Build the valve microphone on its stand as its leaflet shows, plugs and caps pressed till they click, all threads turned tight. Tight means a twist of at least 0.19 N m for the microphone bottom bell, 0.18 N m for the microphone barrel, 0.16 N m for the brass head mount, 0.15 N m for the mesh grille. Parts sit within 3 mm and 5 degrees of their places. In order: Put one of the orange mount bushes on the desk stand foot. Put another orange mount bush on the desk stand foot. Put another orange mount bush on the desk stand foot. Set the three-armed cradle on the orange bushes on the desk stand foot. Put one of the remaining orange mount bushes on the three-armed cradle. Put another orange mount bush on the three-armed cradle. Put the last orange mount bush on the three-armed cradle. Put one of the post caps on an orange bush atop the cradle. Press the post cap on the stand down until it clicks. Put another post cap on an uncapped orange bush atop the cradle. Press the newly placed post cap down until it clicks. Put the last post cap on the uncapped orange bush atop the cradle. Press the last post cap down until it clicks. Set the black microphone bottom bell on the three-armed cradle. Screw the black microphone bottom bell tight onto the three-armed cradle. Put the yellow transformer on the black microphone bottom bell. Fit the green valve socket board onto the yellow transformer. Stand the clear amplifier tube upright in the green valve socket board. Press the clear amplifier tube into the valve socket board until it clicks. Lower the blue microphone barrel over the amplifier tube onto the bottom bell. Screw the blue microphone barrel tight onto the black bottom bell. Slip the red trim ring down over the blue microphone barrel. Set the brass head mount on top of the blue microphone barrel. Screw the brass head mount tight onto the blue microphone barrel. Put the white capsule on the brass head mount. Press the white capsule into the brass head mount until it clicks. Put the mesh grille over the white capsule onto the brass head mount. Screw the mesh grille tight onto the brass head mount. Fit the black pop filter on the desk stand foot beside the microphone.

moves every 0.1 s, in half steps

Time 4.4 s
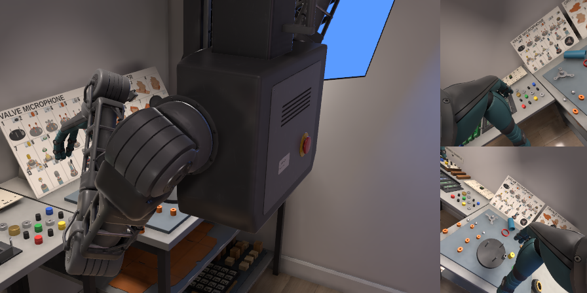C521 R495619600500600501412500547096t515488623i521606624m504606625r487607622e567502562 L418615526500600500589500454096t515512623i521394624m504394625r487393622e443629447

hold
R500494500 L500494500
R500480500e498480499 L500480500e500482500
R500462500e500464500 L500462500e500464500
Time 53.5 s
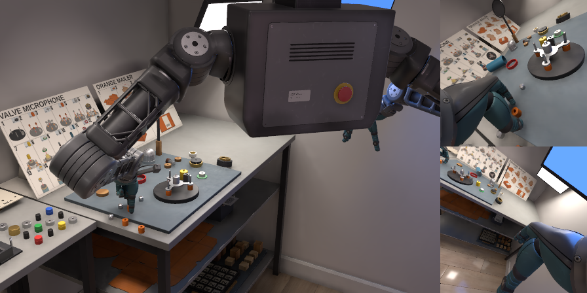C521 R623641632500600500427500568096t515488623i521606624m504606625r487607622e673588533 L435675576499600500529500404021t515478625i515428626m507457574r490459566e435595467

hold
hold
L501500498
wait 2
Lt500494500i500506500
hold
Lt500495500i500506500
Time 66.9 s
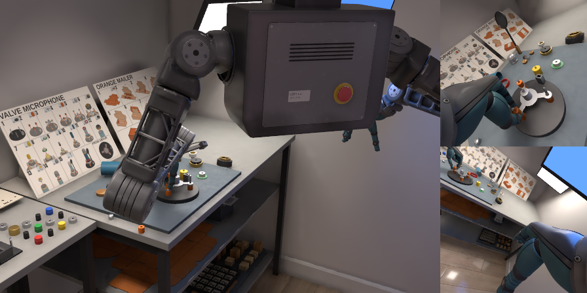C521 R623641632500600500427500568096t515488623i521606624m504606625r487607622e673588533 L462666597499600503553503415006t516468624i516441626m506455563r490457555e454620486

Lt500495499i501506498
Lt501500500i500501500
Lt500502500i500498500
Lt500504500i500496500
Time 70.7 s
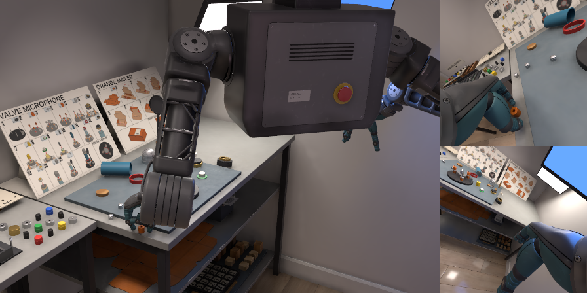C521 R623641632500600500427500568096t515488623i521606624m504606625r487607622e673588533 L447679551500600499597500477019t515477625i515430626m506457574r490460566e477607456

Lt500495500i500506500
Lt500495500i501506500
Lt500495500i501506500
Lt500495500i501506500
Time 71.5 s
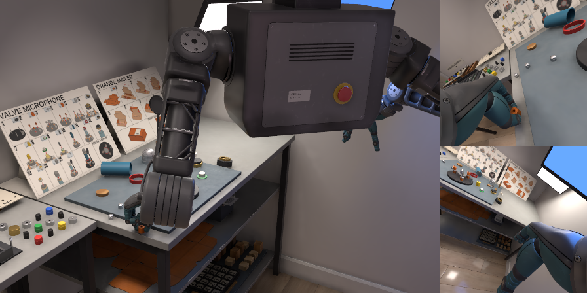C521 R623641632500600500427500568096t515488623i521606624m504606625r487607622e673588533 L447679551500600499597500477006t515469625i516440626m506456574r490460566e477607456

L500486500t501488496i502511496
L500460500500504500500m500500497r500500497
L501430508500512500500m500500497r500500497e474480484
L503408520500522500500m500500497e458476487
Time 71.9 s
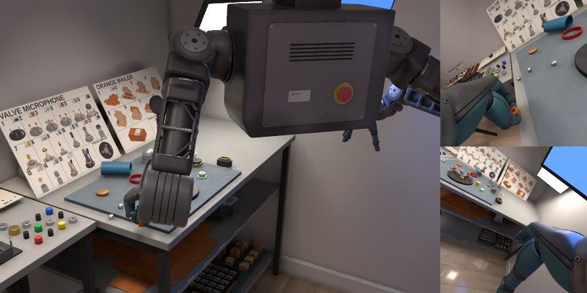C521 R623641632500600500427500568096t515488623i521606624m504606625r487607622e673588533 L447672551500600499596500474005t516468624i516441625m506456570r490460562e475605455

L505406545500530500500m500500497r500500497e448494507
L509424573500532500500e448526539
L515452599500532500500m500500497r500499497e448554569
L518478612501532498500e453564589
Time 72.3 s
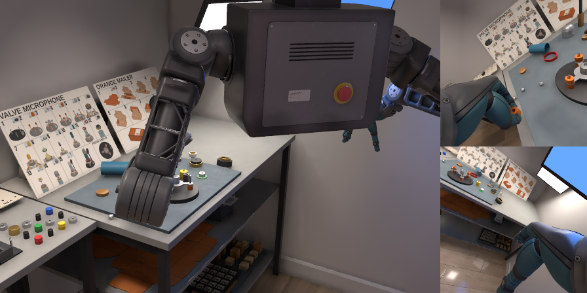C521 R623642632500600500427500568096t515488623i521606624m504606625r487607622e673588533 L449656564499600500589501454005t516468624i516441625m507456567r490459558e465609461

L527494613501534498500m500500497r500499498e463560596
L540500610500534500500e475552597
L557500600500532500500e487544594
L572500591501532498500m500499498r500499499
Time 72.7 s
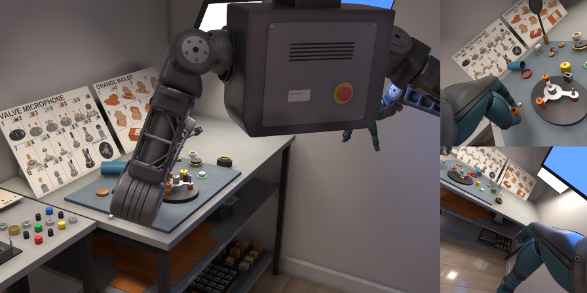C521 R623641632500600500427500568096t515488623i521606624m504606625r487607622e673588533 L457655587499600499575500434005t516468624i516441625m507456564r490458557e459620481

L583500579501532498500
L590502574501532498500
L580506567500530500500
L560510558500524500500
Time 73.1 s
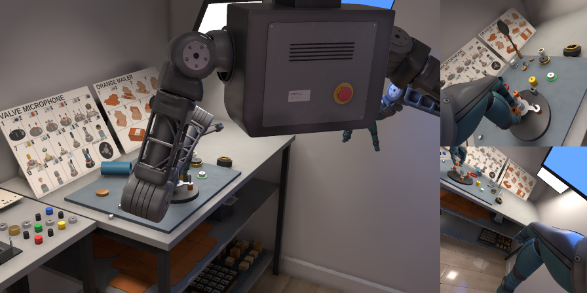C521 R623641632500600500427500568096t515488623i521606624m504606625r487607622e673588533 L474656602499600500559500419005t516468624i516441625m507455562r490457556e462626497

L535510540501516498500
L516508519501508498500
L505504506
hold
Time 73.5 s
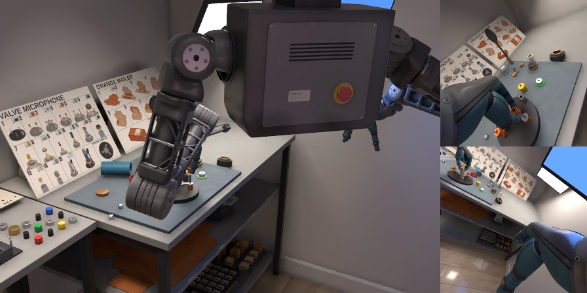C521 R623641632500600500427500568096t515488623i521606624m504606625r487607622e673588533 L479657608499600500553500415005t516468624i516441625m507455562r490457556e463628502

hold
hold
hold
L498508499502500501500
L500516500503500502500
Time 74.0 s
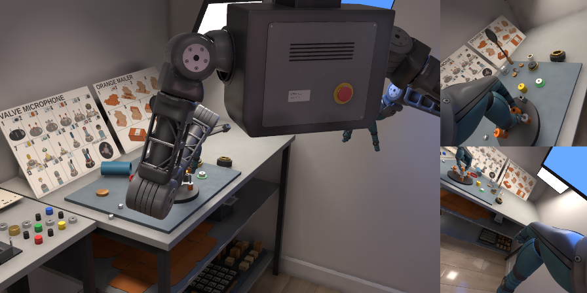C521 R623641632500600500427500568096t515488623i521606624m504606625r487607622e673588533 L479658608499600500553501415005t516468624i516441625m507455562r490457556e463627501

L500518500
L500516500
L500524500e494498498
L500534500
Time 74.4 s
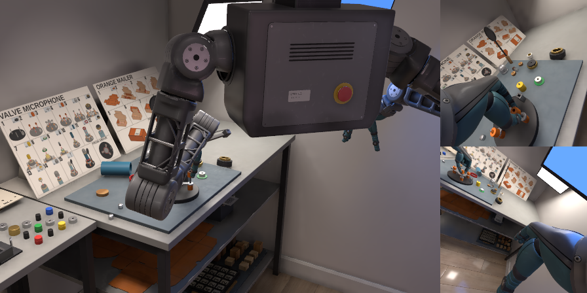C521 R623641632500600500427500568096t515488623i521606624m504606625r487607622e673588533 L479662608499600501553502415005t516468624i516441625m507455562r490457556e463627500

L500532500
L501526498
L501514498
hold
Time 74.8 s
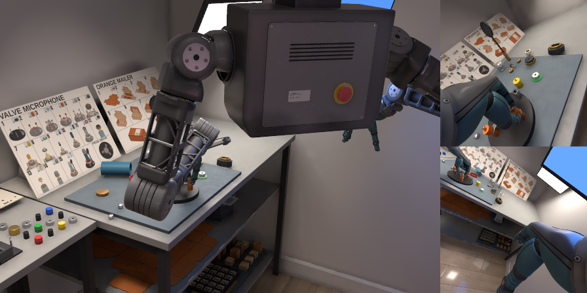C521 R623641632500600500427500568096t515488623i521606624m504606625r487607622e673588533 L479667608499600501553502415005t516468624i516441625m507455562r490457556e463627500

hold
Lt500495499i501506499
Lt500500501i500501500
Lt500502500i500498500
Lt500504500i499496500
L500502500t500508499i499491499m500500502r500501502
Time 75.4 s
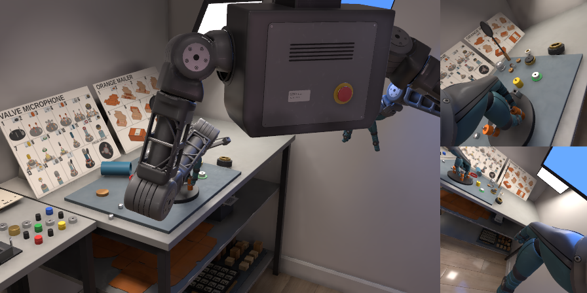C521 R623642632500600500427500568096t515488623i521606624m504606625r487607622e673588533 L479667608499600501553502415010t516471624i516437626m507455562r490457556e463627499

Lt500506500i500491500m500501507r500501505
Li500494500m500501505r500501505
Li500498500m500501507r500501506
L500486500m500500506r500501505
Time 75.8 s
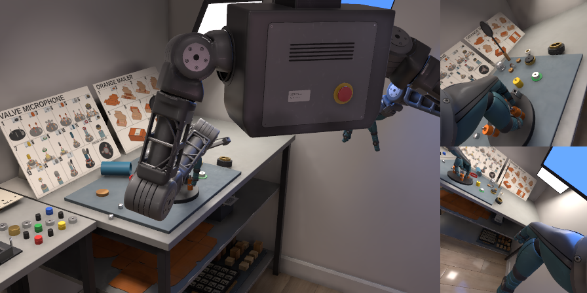C521 R623641632500600500427500568096t515488623i521606624m504606625r487607622e673588533 L479667608499600501553502415018t515476624i515430625m507456570r490459563e463627500

L500462500r500501504
L488440496500504500500
L465430487500510500500r500500501
L435448473500514500500m500500501
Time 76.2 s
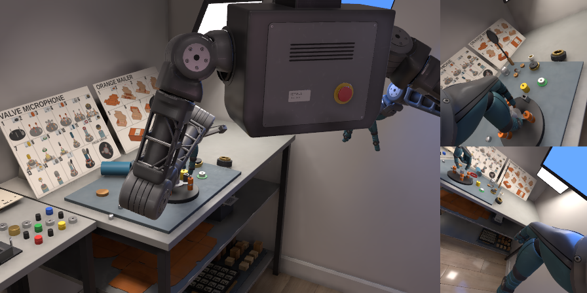C521 R623641632500600500427500568096t515488623i521606624m504606625r487607622e673588533 L475655606499600502549502413019t515476624i515430625m507456573r490460566e460626499

L411482463498516499500
L398510457498516499500
L395520457498516499500e417432433
L400530461500516500500e425430439
